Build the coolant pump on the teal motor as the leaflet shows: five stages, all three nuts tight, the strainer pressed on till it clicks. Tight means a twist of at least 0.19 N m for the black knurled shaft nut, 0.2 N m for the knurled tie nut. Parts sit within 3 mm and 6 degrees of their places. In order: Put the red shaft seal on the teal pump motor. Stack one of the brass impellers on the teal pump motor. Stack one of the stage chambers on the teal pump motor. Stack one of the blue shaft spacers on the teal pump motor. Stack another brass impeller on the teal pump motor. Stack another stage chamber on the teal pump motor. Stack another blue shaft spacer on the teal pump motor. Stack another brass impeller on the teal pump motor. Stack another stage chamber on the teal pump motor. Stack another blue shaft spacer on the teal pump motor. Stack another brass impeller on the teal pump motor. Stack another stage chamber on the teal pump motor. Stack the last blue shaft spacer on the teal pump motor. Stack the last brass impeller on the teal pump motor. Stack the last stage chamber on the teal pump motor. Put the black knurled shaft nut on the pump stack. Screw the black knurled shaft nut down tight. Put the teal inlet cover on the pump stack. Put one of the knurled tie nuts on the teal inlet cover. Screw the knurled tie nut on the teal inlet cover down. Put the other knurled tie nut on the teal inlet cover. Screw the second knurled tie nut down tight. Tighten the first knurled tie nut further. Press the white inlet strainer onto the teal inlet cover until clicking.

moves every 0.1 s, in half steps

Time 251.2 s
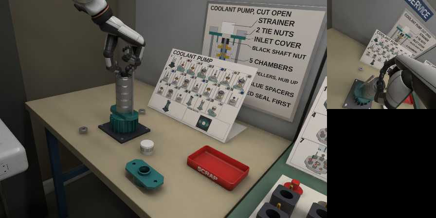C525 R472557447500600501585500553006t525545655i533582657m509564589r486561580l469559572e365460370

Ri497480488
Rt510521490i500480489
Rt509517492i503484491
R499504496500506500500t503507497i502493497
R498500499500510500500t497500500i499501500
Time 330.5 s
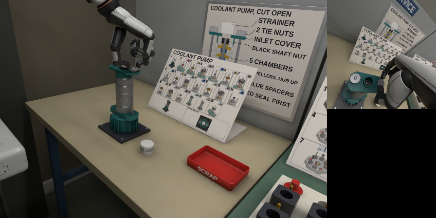C525 R480550439500600501592499538011t522543655i526587657m509564589r486560580l469560572e365460370

R499508498498546499500
R499508498498550499500
R499508498498554499500
R499508498498556501500
R499508498498550501500t506520491r499501499
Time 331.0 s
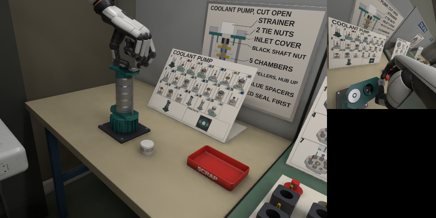C525 R480550439501600501600499491011t522543655i526587657m509564589r486560580l469560572e369460372

R499508498498530501500
hold
hold
R499504498499504502500t506518492i502483491
R499500498500508500500t503508497i501492496
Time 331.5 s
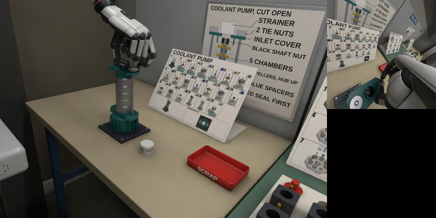C525 R480550439501600501597499477011t523543655i526587657m509564589r485561579l469560572e372460374

R498500499500508500500t499500500i501500500
R498500499500500500500t499499500i500501500
R498500499498482501500t499498500i500502500
R501500498498462501500t500497500i500503500
R501500498500448500500i500503500
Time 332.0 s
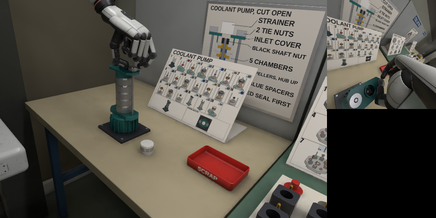C525 R480551439501600500599499488014t522541655i526589657m509564589r485561579l469560572e370460373

R499498498502442501500t501500500i499503500m500499504r500499502l500499502
R498496499502444501500m500498509r501495505l501497506
R501498498502448499500t502501500i499501500m500497511r500498508l501498504
R502498499502454499500m500500509r500499505l501498507
R502496499502460499500m500500506r500500503l500500504
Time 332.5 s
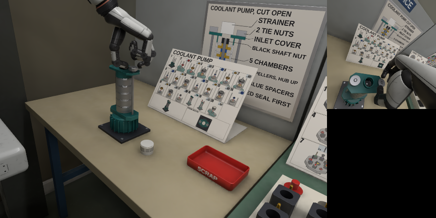C525 R480551439501600499593500537014t524541655i525592657m509561601r486558587l469557578e365460370

R500498500502462499500i499500499m500501504r500500503l500500504
R501498498502462501500r500500503l501500502
R501500498502460501500r500500503l501500502
R500498500502456501500m500500501r500500503l501499502
R500498500500454500500r500500503
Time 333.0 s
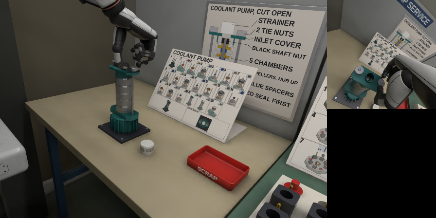C525 R480550439501600500572499570014t524541655i524592656m509562605r486557591l469557583e367460373

R500498500499450502500
R500498500501446502500i500499500l500499501
R502500501503442503500r500500501
R502500501502460501500
R500500500502484501500l501500500
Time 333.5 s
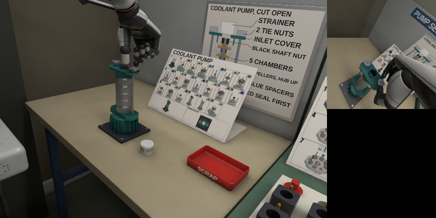C525 R480550439502600500533499594014t524541655i524592656m509562605r486557594l469555585e377460377

hold
hold
Rt500502499i500498500
Rt500505499i500495500
hold
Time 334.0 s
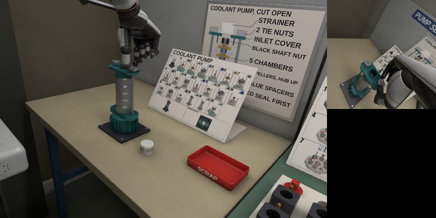C525 R480550439502600501532499595011t524543655i525589657m509562605r486557594l470555585e378460377

R500498500t500499500i500495500
Ri500498500
Rt501505498i501495498m500500499r500500499l500500499
Rt501508497i501494497m500500496r500500496l500501497
R499500498500510500500t501507497i501495497m500500495l501500496
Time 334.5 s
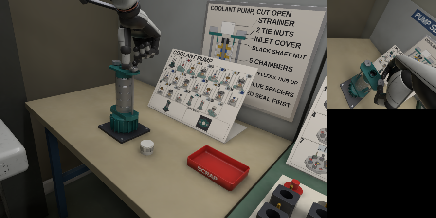C525 R480550439501600501532499595010t524542655i525586656m509562602r486557591l470556583e378460377

R499502498500522500500t501509497i501493497m500500495r500500496l501501496
R501502498500536500500i501492497m500500496r500501497l500501497
R501502498500548500500t502510497i501491497r500501497
R499502498500552500500m500501498r500501497l500501498
R499504498500550500500t503511496i502490496m500501498
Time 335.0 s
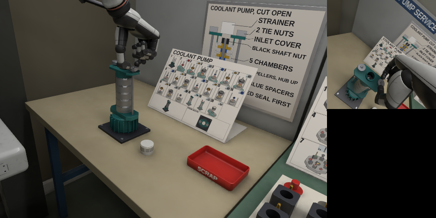C525 R480550439500600501566499575010t522543655i525587657m509562597r486558586l469557578e370460374

R499504498499546498500
R499504498499544498500t504512495i502489495m500500498r499501498l501500499
R499504498500542500500
R498504499500542500500t504513495i501488495l500500498
R498506499498542499500
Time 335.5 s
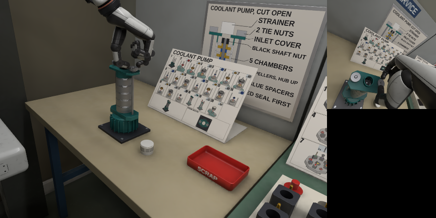C525 R480550439501600501591499542010t521543655i525587657m509563595r486559584l469558576e365460371

R499506498498542499500t505515494i502487494m500500499r500501499
R499506498500546500500
R497506497500550500500t506516493i503486493m500500498r500501498l501501499
R499506498498554501500
R499506498498558501500t506517493i502484492m500501498
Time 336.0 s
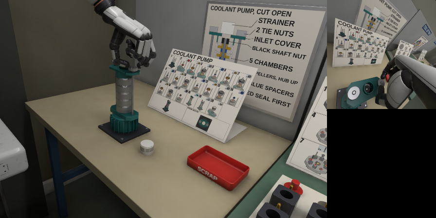C525 R480550439501600501600499497010t521543655i526587657m509563592r486560582l469558575e368460371

R498506499498554499500
R499506498498532499500t507518492r500501498l500500499
hold
Rt508519492i503483492m500500499l500501499
hold
R497506497499504502500t506514494i502487494m500500499
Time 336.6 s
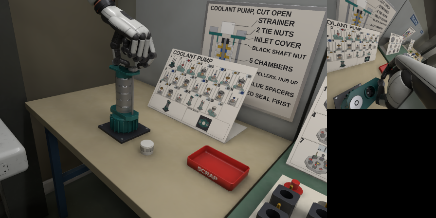C525 R480550439502600501598498479011t520543655i525587657m509564591r486561581l469559573e372460373

R497502497499508502500t502504499i501496499m500500501l500499500
R497500497499510502500t500499500i500501500m500500501
R499498498500508500500t500498500
R498498499500500500500t499497500i499502500
R498498499500480500500t500497500i499504500m500499502r500499502l501500502
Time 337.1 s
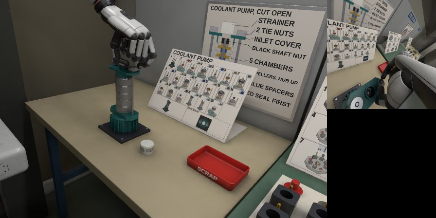C525 R480550439501600501597499475013t520542655i525588657m509564591r486561580l468558573e372460374

R501500498498462501500t502500500m500499507r500498506l500500504
R501500498499448502500t503501500m500499510r500499505l501499504
R500500500502440501500t503501500m500500508r500496505l501499503
R501496498502442499500m500500506r500497505l502497505
R501496498501450498500r500498505
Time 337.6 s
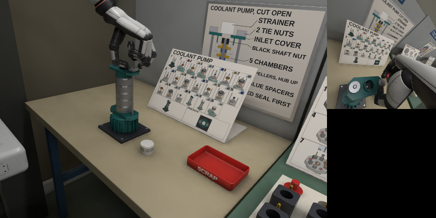C525 R480551439500600500598500522014t523541655i524592657m509562603r486556589l469556579e366460370

R501496498502456499500l501499505
R501498498502460499500m499500501r500501502
R502498499502460499500t501500500r500501502
R500498500502460501500m500500501r500501502l500500501
R501498498502460501500
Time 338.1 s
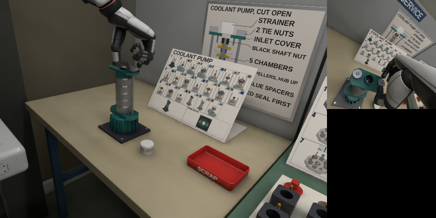C525 R480550439501600500582499558014t524541655i524592657m509562605r486557593l470555584e366460372

R502498499500458500500
R502498501500456500500
R500500500501450502500
R500498500502444501500
R502498501502444501500
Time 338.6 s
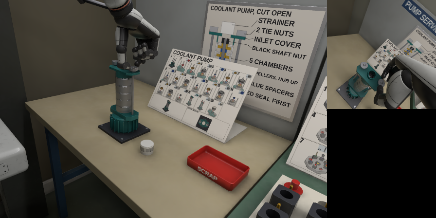C525 R480550439502600499548500588014t524541655i524592657m509562605r486557594l470555585e373460376

R500498500501460502500
hold
hold
hold
Rt500502500i500498500
Rt500505500i501494500
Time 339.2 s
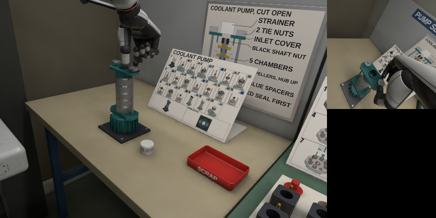C525 R480550439501600500532499595014t525542655i524592657m509562605r486557594l470555585e378460377

hold
Rt500499500i501494500
Rt500500499i500498499
Rt500508496i501491495m500500498r500501497l500501498
Rt502516493i503486492m500499495r500500496l501500496
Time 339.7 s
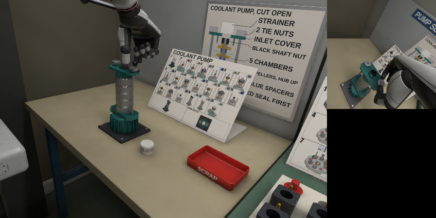C525 R480550439501600500532499595011t524542655i525587657m509562605r486557593l470556584e378460377

Rt502519492i503482491r500500496l501501496
Ri503482490m500500495r500500496l501501496
R500500500500508500500t502520491i504481490m500500495r500500496l501501496
R500502500500522500500m500500496r500501496
R501502498501536498500m500500496r500501496l500501497
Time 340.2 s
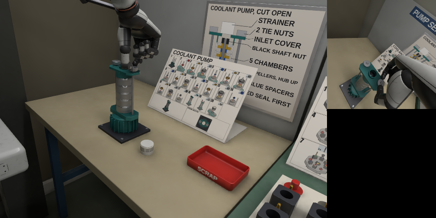C525 R480550439501600500539500592010t523542655i526586657m509561596r486557586l470557578e376460377

R499504498501548498500m500500496r499501496l500501497
R501504498500552500500m500500496r499501496l500501497
R501504498500552500500t507520491m500501497l500501497
R501504496501548498500m500501497r500502498l500501498
R499504498499544498500
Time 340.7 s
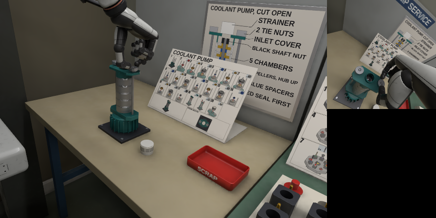C525 R480550439500600501575499566010t518543654i527586657m509562590r486559581l469559573e367460373

R499504498498542499500t510520491m500502498r500502499
R499504498500544500500
R499506498501544498500
R499506496498544499500t513520491r499501499
R499506496498548499500
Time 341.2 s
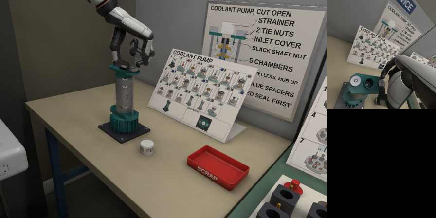C525 R480550440501600501595499532011t518543655i528586657m509564588r486561580l469559573e365460370

R500506494498554499500
R500506492498558499500
R501506488499560502500
R500506485499554502500
R498506483498534501500t501518492
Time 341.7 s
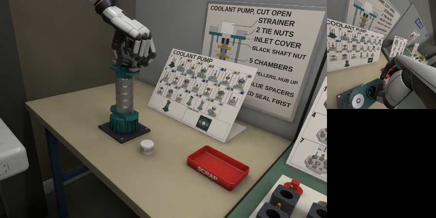C525 R481551441502600501599498483000t531553651i528583656m509564588r485561580l469559572e372460373

Rt496509496
Rt497500501
R488502482i501488493
hold
hold
R488498482500506500500t500499500i500489493m500500502r500500501
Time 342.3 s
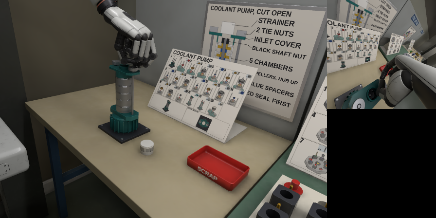C525 R481551441502600500598499478000t526561648i528580655m509564588r485561580l469559572e373460375

R488496482500512500500t499493503i499496497m500498507r500500504l501500503
Rt498485506i498506500m500498512r501495507l501497506
R489498480499502502500t498483506i498511501m500497512r500497511l501497507
R491498479499484502500i498511501m500500509
R497500479500466500500t500487505i498509501r500500506
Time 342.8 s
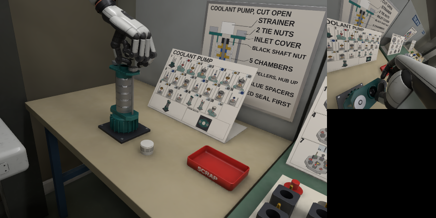C525 R479551441501600500599499484009t524545654i527589656m509561604r486557592l470556580e372460374

R499500479500450500500t499488505i497508501l500500502
R500496492502442501500t500498500i498502500l500500502
R500498500501444498500t500503499i499498500l500500503
R500500500501450498500i500497500
R501498498502454499500
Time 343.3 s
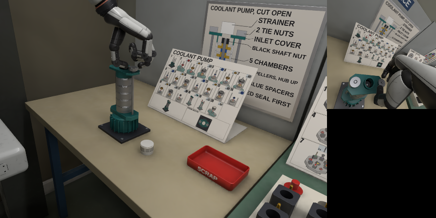C525 R480551439501600499594499533015t524541655i524592657m509562605r486557594l469556584e365460370

R503498497502460501500l501499501
R502498499502462501500
R500500500502460501500
R501498498500460500500
R501498498500458500500
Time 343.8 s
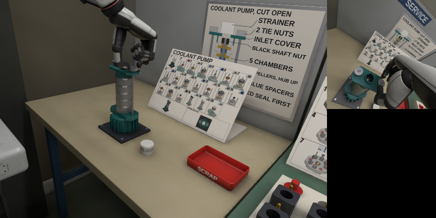C525 R480550439502600499575499566014t524542655i524592657m509562605r486557594l470555584e366460372

R500498500502456501500
R500500500501452502500
R500498500501446502500
R500500500501440502500
R500500500502456501500
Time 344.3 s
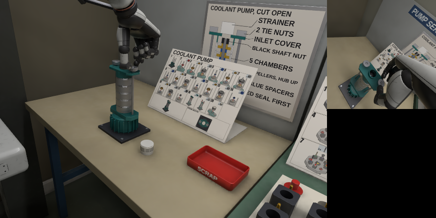C525 R480550439502600500535499594014t524542655i524592657m509562605r486557594l470555584e376460376

hold
hold
hold
R500500500499500502500
hold
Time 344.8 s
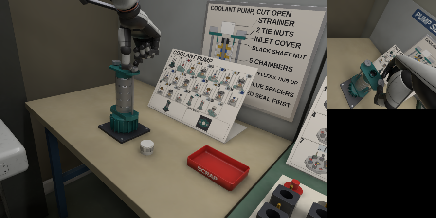C525 R480551439501600500532499595014t524542655i524592657m509562605r486557594l470555584e378460377

R498498499t500502500i501496500
Rt500499500i501494500
Ri501494500
Ri500494500
Rt500501499i500499499
Rt501505498i501496497m500500499r500501498l500501499
Rm500500497r500501497l500501498
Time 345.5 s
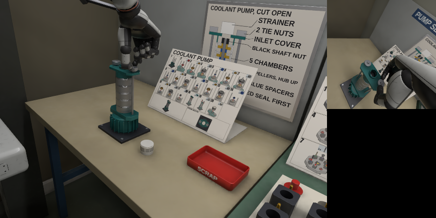C525 R480550439501600500532500595011t524542654i525586657m509562605r486557593l470555584e378460377

Rt501505499i501495498m500500496r500501496l500501497
R498500499500502500500t500506499i500494498l501500497
R498500499500512500500t500506498i501493497m500500497r500500497
R498502499500526500500t501507498l500500498
R501504498501540498500i502492497m500500498r499501498
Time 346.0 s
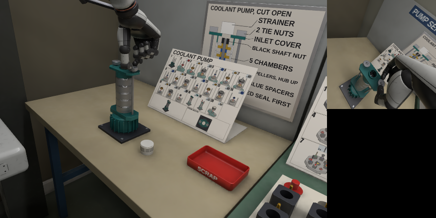C525 R480550440501600500541500591011t522542655i525586657m509562599r486558588l470556580e376460377

R501504498501550498500t503508497m500500498l500501498
R499504498500552500500
R497504497500550500500t504510497i500491496m500500498r500500498
R499504498501546498500
R499504498501544498500t505511496i501490495l501500499
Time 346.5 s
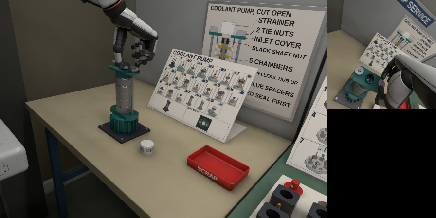C525 R480551439500600501577499564011t521542655i525586657m509562597r486558586l469557578e367460373

R499504498499542498500
R497506497499540498500t506512496i502488495m500500498r500501498l501500499
R497506495500542500500
R500506494500546500500t507514495i502487494l500501499
R500506494498550499500
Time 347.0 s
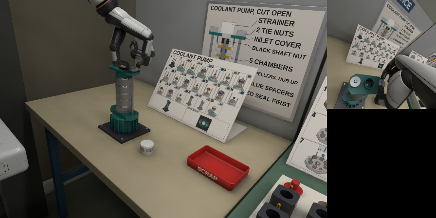C525 R480551439501600501596499529011t522542655i525586657m509562595r486559584l470558577e365460370

R497506497498554499500t506515494i502486493m500501499r500501498l500500499
R497506497498556501500
R497508495498556501500
R498508493498548499500t507516494i503484493m500500498l501501499
R496506493498528499500
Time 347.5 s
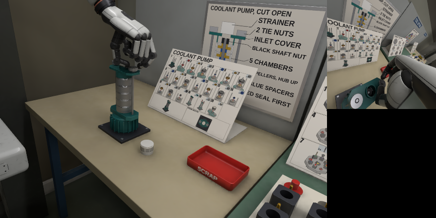C525 R480551440502600501598498482011t520542655i526587657m509563593r486560583l469558575e371460373

Rt508518493i502483492m500500498r499501498l500501499
hold
Rt509519492i502482491m500500499l500500499
R496504491499506502500t506511496i502490495
R494500490499510502500t498501500i501499500m500500501r500500501l501500500
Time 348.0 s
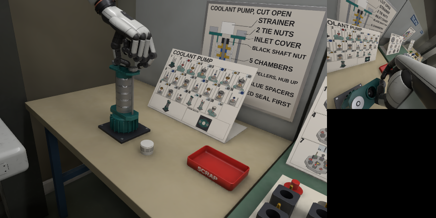C525 R480551440502600500598498478011t523543655i526587657m509563591r485560581l469559574e372460374

R494498490499510502500t497499500i500501500m500500501
Rt498497500i500502500l500500501
R499500496500494500500t499496500i500502500
R501500498500476500500i500502500
R500500500500458500500t500499500i500502500
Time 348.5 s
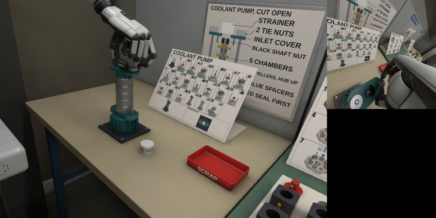C525 R480551439501600500598499483015t520540655i526589657m509563592r485560582l468559575e371460373

R498498499500444500500
R498498499500440500500t502501500i499502500m500499506r500499503l501498504
R501496498502446501500t503502500m500499508r500501505l501499504
R502496499502452499500m499500509r500498507l500500504
R502496499502456499500t502501500i499500499m499500507r500498506l501498505
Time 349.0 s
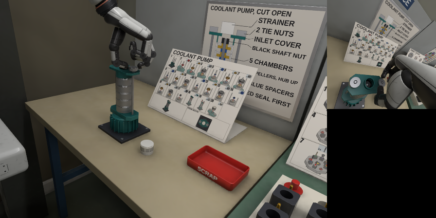C525 R480551439501600499595500533015t523541655i525592657m509562600r486560587l469558579e365460370

R500498500502460499500r500498505
R500498500502462501500l501498504
R500498500502460501500m500500502r500499502l501500502
R502498501502460501500
R502498501502458501500
